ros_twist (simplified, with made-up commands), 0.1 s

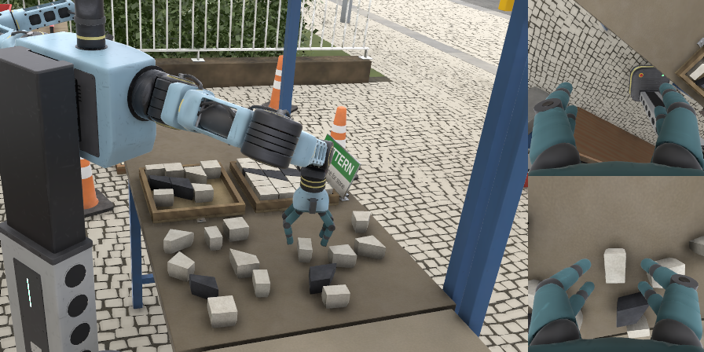R 308 -451 902, 0 0 -100, 61 -79 0, 66, tips 19 -41 131, 19 41 131, -19 41 131, -19 -41 131. L 352 404 1090, 0 0 -100, 0 -100 0, 112, tips 19 66 131, 19 -66 131, -19 -66 131, -19 66 131. Base. Camera -761 -1058 1646, 74 52 -44, 60 -80 7

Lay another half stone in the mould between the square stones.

right_twist: {linear: {x: 0.000, y: 0.000, z: 0.000}, angular: {x: 0.00, y: 0.00, z: 0.00}}
right_gripper: {position: 0.066}
right_thumb: {thumb_x: 0.000, thumb_y: 0.000, thumb_z: 0.000}
right_index: {index_x: 0.000, index_y: 0.000, index_z: 0.000}
right_middle: {middle_x: 0.000, middle_y: 0.000, middle_z: 0.000}
right_ring: {ring_x: 0.000, ring_y: 0.000, ring_z: 0.000}
left_twist: {linear: {x: 0.000, y: 0.000, z: 0.000}, angular: {x: 0.00, y: 0.00, z: 0.00}}
left_gripper: {position: 0.112}
left_thumb: {thumb_x: 0.000, thumb_y: 0.000, thumb_z: 0.000}
left_index: {index_x: 0.000, index_y: 0.000, index_z: 0.000}
left_middle: {middle_x: 0.000, middle_y: 0.000, middle_z: 0.000}
left_ring: {ring_x: 0.000, ring_y: 0.000, ring_z: 0.000}
cmd_vel: {linear: {x: 0.000, y: 0.000}, angular: {z: 0.00}}
